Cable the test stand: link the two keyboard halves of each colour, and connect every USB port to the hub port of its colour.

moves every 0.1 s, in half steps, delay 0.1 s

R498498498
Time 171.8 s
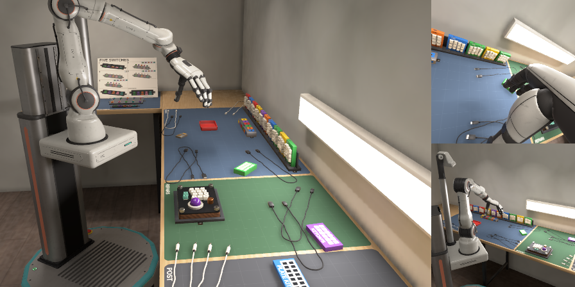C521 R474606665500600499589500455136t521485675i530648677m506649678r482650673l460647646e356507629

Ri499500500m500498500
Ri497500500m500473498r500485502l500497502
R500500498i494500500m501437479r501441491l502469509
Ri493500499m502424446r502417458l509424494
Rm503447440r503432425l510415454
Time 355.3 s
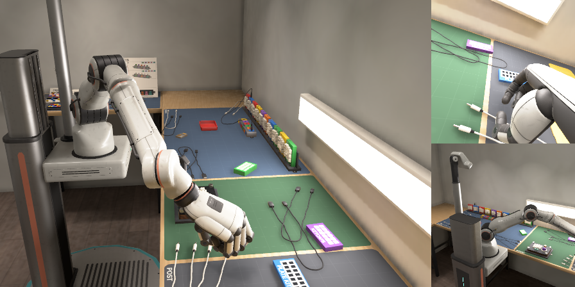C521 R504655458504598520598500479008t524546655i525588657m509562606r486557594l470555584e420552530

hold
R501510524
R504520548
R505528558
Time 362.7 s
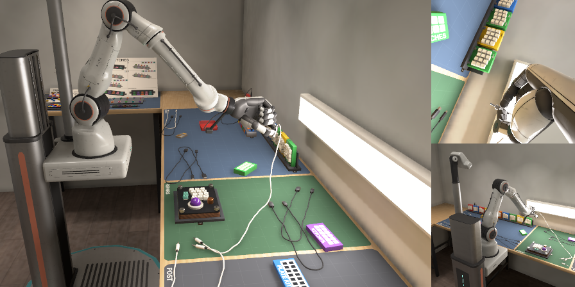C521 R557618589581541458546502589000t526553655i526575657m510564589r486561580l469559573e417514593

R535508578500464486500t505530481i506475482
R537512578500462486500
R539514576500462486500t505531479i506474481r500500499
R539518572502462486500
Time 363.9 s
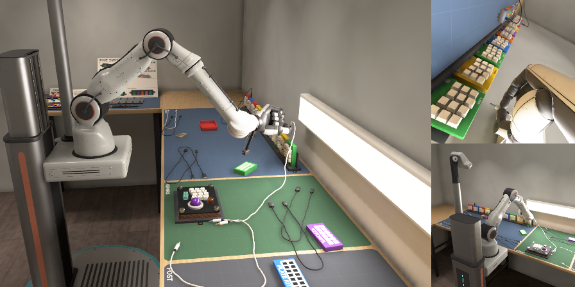C521 R579630632597521512488498599000t526553655i526575657m510564589r486561580l468560572e449538594

Rt504523486i504481488m500501497r499501497l500501498
Rt503519489i503485491l500501498
Rt503516490i503488493m500500499r500501499
Ri502488493m500500501r500501501l501499501
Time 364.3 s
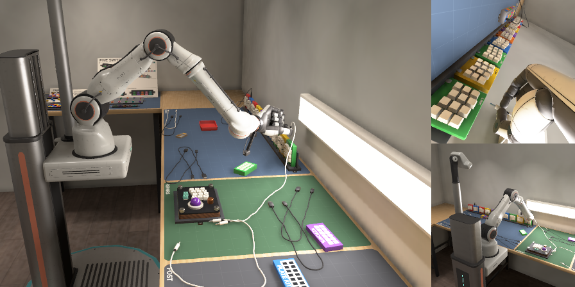C521 R579630632597521513487498599000t526553656i527575657m510565586r485562577l468561570e449538594

R498498496
Rt502516491i500487492m500499502r500500501
R498498496
hold
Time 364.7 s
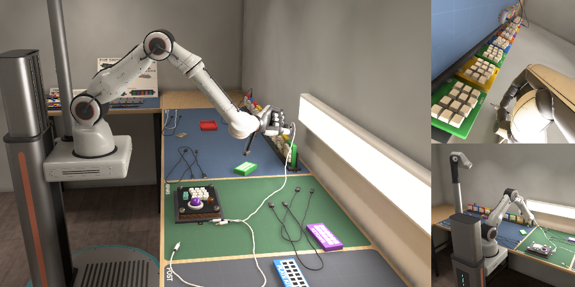C521 R579630632597521513487498599000t526553655i526576657m510565587r486562578l468560571e449538594

hold
hold
hold
hold
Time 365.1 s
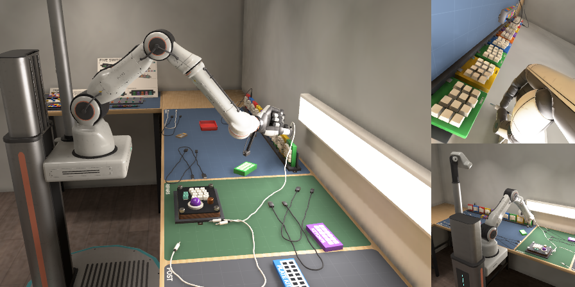C521 R579630632597521513487498599000t526553655i526576657m510564588r486562578l468560571e449538594

hold
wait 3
R498504496498500498500
R497510492494500499500
R497512490494500499500
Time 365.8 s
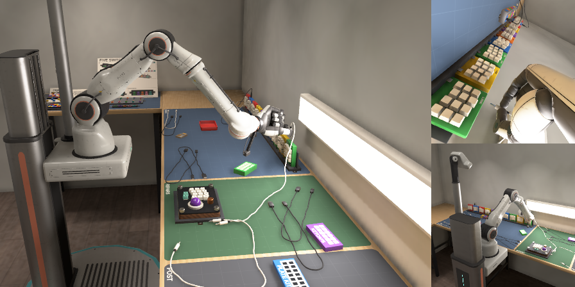C521 R579631631597521513487499599000t526553655i526576657m510564588r486562578l468560571e449539594

R497510490494500499500
R495510495
R498506498
R498502500
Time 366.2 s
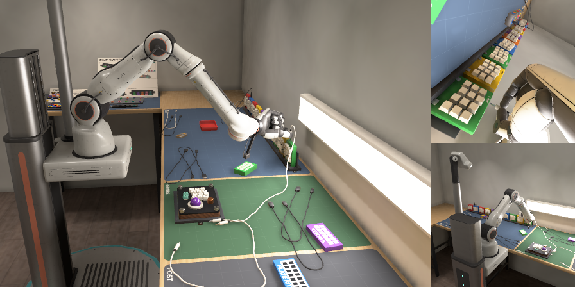C521 R579634630597521512487503599000t526553655i526576657m510564588r486562578l468560571e450539593

hold
R500498500
hold
R500498502
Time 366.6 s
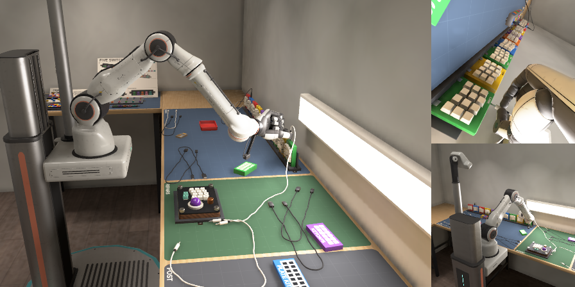C521 R579634630597521512487503599000t526553655i526576657m510564588r486562578l468560571e450540593

R500498502
hold
R498500498
R498502498t502519489i503485491m500500501r500500501l501500501
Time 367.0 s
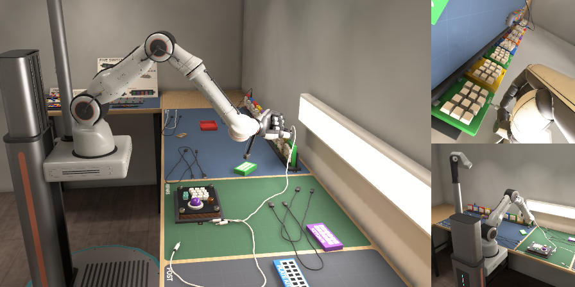C521 R579634630597521512487503599000t526553655i526576657m510564588r486562578l468560571e450540593

Rt503522487i504482489
Rt502518489i502485491m500501500r500500499l501500500
R498500498t502519489i502484491r500500499
Rt502521487i501481488
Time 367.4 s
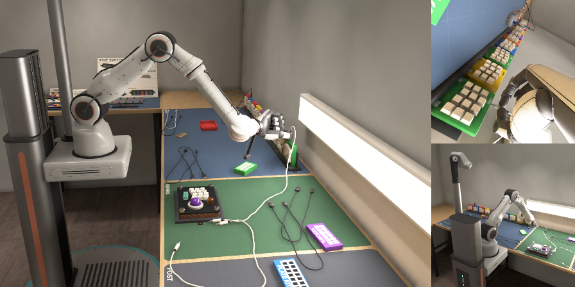C521 R579634630597520512487503599000t526554655i532577658m510564589r486562579l469560572e450540593

Rt504523486i500477484
Rt506526483i504475482m500499500
Ri505476483
Rt506527483
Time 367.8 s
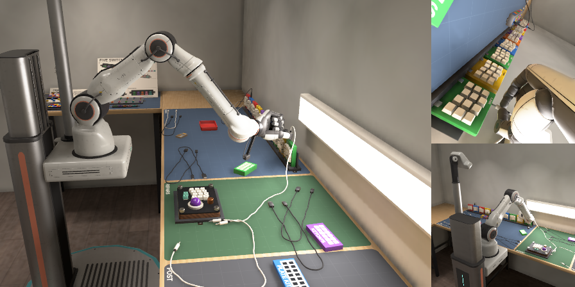C521 R579635630597521512487503599000t524554655i526576657m510564588r486562579l469560571e450540593

Rt507529480i506474482
Rt507531479i506473481
Rl501500501
Rr499500500
hold
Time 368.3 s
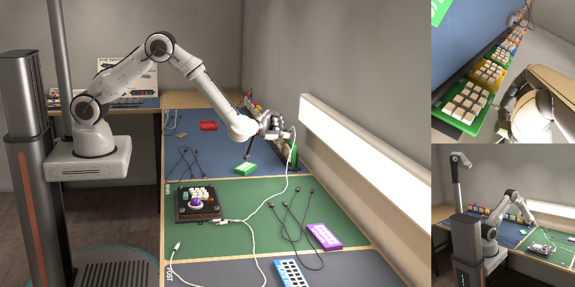C521 R579635630597521512487503599000t524554655i527576657m510564588r486562579l469560572e450540593

R500504500
R500510500
R500514498
R500516498
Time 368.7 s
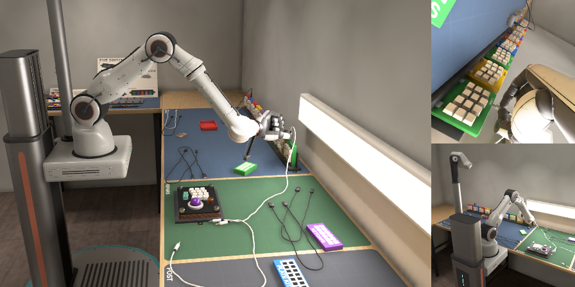C521 R579636630597521512487503599000t524554655i527576657m510564588r485562579l469560572e451540593

R500516500
R498520498500502500500
R498526498
R500528498
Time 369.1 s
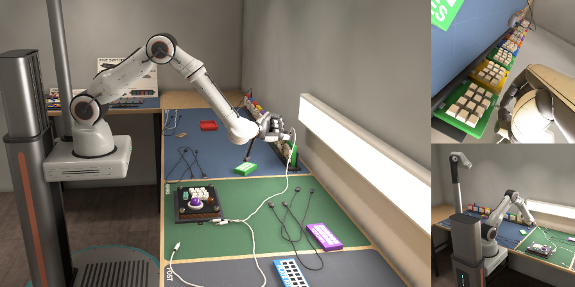C521 R579637630597520512487503599000t524554655i526576657m510564588r485562579l469560572e451541593

R500522498t506529481i507471479
hold
hold
R500514498
R500506498
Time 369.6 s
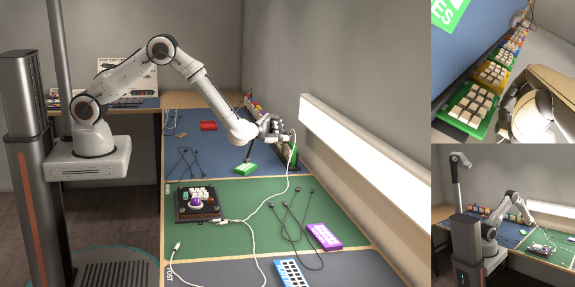C521 R579638630597520512487503599000t523554655i526576657m510564588r485562579l469560572e452542593

R500500498
R500496498
hold
R500496498
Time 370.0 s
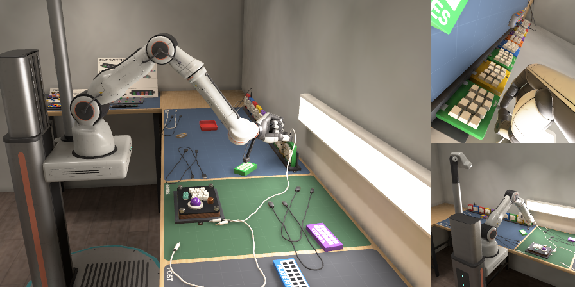C521 R579638630597521511488503599000t523554655i526576657m510564588r485562579l469560572e451542593

hold
hold
Rt503516491i504484490
R500498498t499500500i500499500l500500501
Rt500499500i500501500l500500501
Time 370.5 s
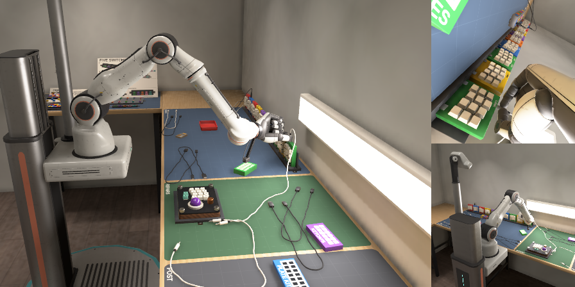C521 R579638630597521511488503599000t523554655i526576657m510564588r485562579l469560572e451542593

Rt500498500i500502500l501500500
Rt500498500i500502500l501500500
R498498500t500497500i500503500
R492496499t501494500i499508500m500499506r501497504l501498503
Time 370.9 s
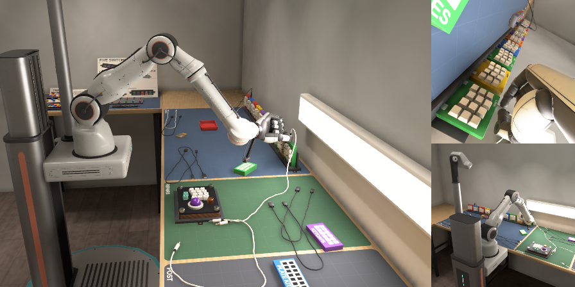C521 R579638630597520511488503599000t523552655i526578657m510564588r485562579l468559572e452542593

R482494498t501497499i499507499m500497510r500498504l501498504
R471490495i499504499m499497511r500497509l501497508
R463484494t500501500m499500509r500499505l501499505
R453470493t500501500i500499500m499501506
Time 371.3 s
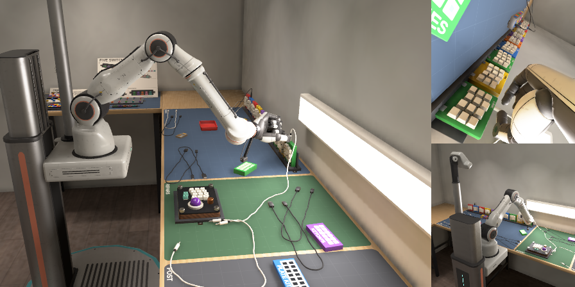C521 R576637629597521511488503599004t524548654i525585657m509561598r486559585l469557577e450539593

R449464494m500500503r500500503l501500502
R465474496m500501503
Rm500501502r500500503l500500502
Rr500500503l500500503
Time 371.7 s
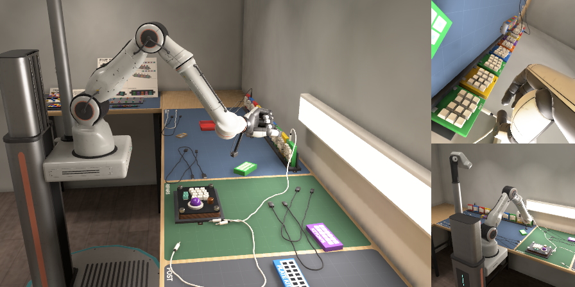C521 R567631628597520511488503599003t524549654i525585657m509561604r486558590l469556581e443532593

R498498500
R494494499t500497500i499503500r500499502
R487488489
R475480477500502504500i500502500
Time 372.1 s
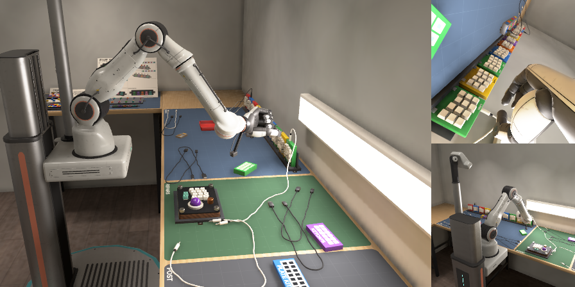C521 R567631628597521511488503599004t524548654i525586657m509562605r486558593l469556584e442532593

R465478458504504516500
R463478442507508525500
R464480432508512531500
R465484426508512533500
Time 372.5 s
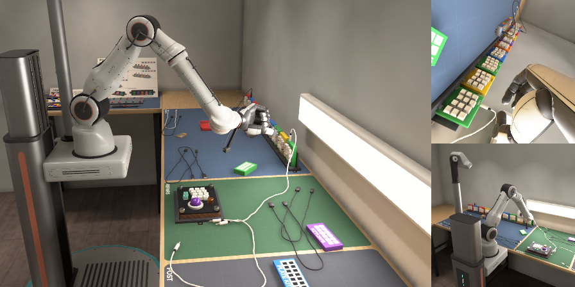C521 R560627620595530509491499600008t524546654i525588657m509562605r486557593l469556584e435525590

R467486423508512535500
R467490423508514535500
R469488423508514535500
R469490423508512535500
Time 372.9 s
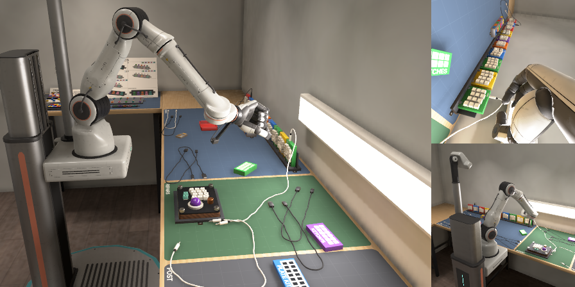C521 R552625603585552503501492600008t524546654i525588657m509562605r486557593l469556584e426520586

R471490421506512536500
R471492421506512536500
R471492421506514536500
R471494421508514535500
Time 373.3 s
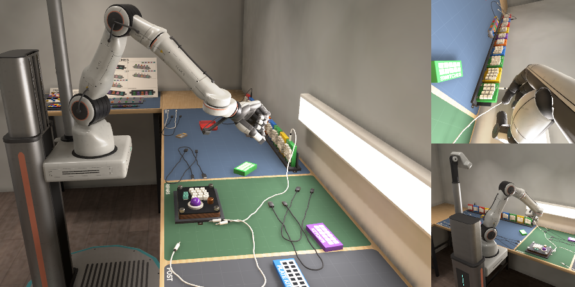C521 R545625586570572500512488599008t524546654i525588657m509562605r486557593l469556584e421518582

R472494419508514535500
R472496419506512536500
R472494421506512534500
R472494421506514534500
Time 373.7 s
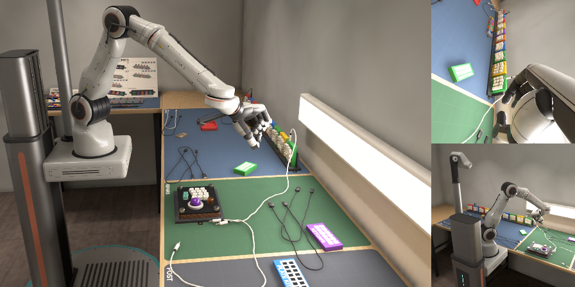C521 R538625569549587499525487596008t524546654i525588657m509562605r486557593l469556584e421519577

R472496421506512536500
R472496419506512536500
R472496419506514536500
R472496419508514533500
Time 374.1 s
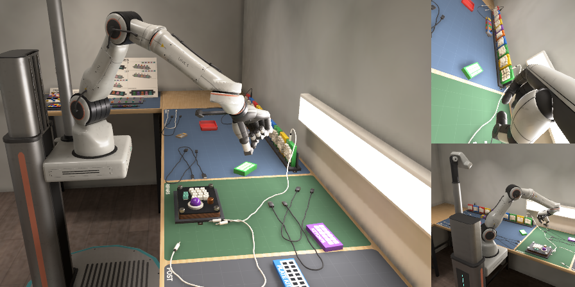C521 R531624552526597501536489593008t524546654i525588657m509562605r486557593l469556584e425524569

R472496421508512533500
R475498422506512534500
R475498422506512536500
R475498424506510534500
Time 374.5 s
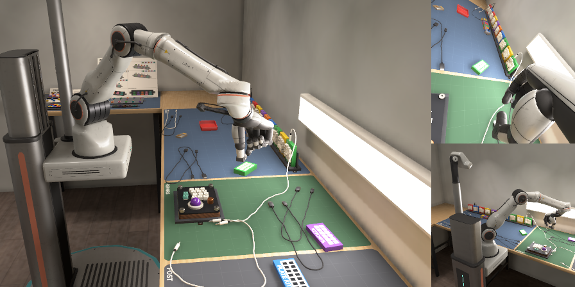C521 R524624535502600506547494588008t524546654i525588657m509562605r486557593l469556584e431533559

R476498432505508526500
R480498446502506516500
R487498471
R493498493498500502500
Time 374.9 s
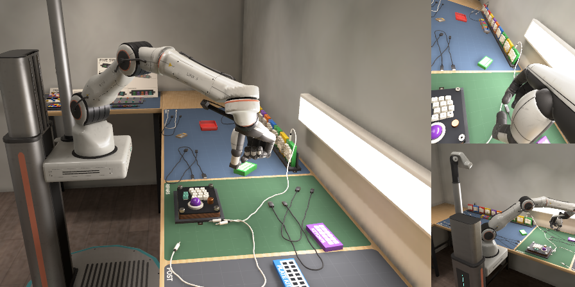C521 R518623520484598511554500584008t524546654i525588657m509562605r486557593l469556584e437545549

hold
hold
hold
hold
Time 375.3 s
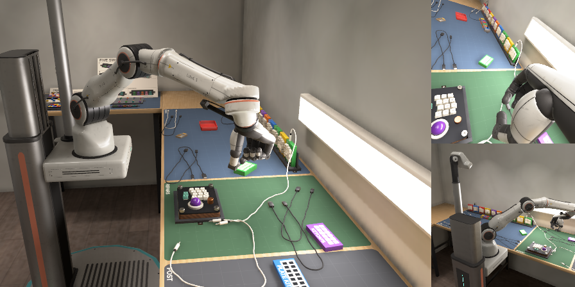C521 R517624519482598510554501584008t524546654i525588657m509562605r486557593l469556584e437546549

R498498504
hold
R498496504
hold
hold
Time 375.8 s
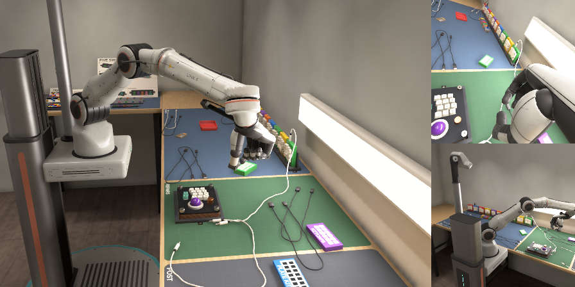C521 R517623519483598510554501584008t524546654i525588657m509562605r486557593l469556584e437546549

hold
B500496500
B500484500
B499468500
Rl501499500 B499457500
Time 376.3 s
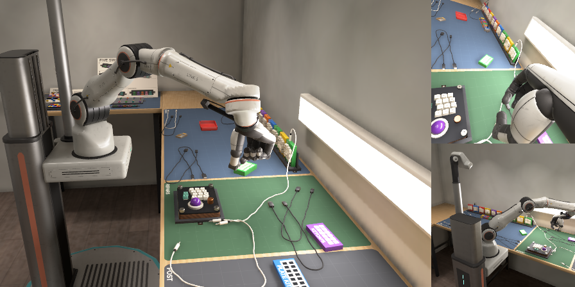C521 R518623518483598510554501584008t524546654i525588657m509562605r486557593l469556584e437546546

B499455500
Rl501500500 B499463500
B499477500
R497496506500500500500
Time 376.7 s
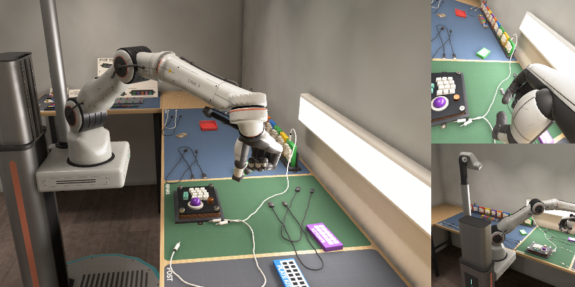C521 R520624498483598511554500584008t524545654i525588657m509562605r486557593l470555584e439546528

hold
hold
hold
hold
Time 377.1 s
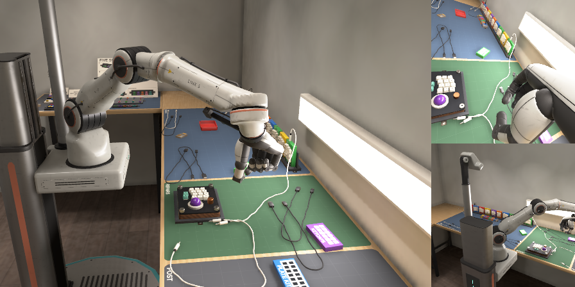C521 R520623498482598511554500584008t524546654i525588657m509562605r486557593l470556584e439546527

hold
hold
R496518502
R495540505
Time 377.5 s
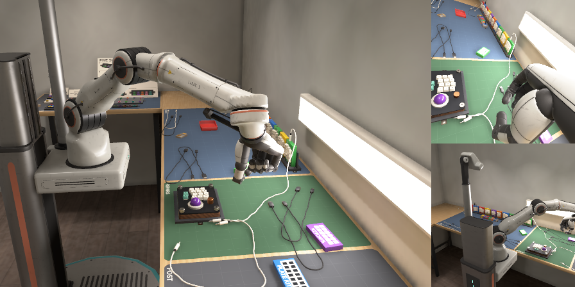C521 R520623497482598511554500584008t524546654i525588657m509562605r486557593l470556584e439546526

R493562505
R495570505500502498500
R494566503
R496550502
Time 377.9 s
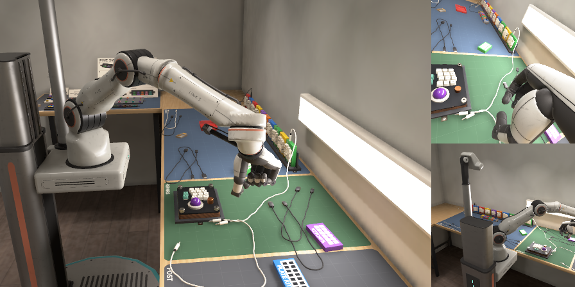C521 R519636498482598511554500584008t524546654i525588657m509562605r486557593l470556584e440548525

R496526502
R498506502
hold
hold
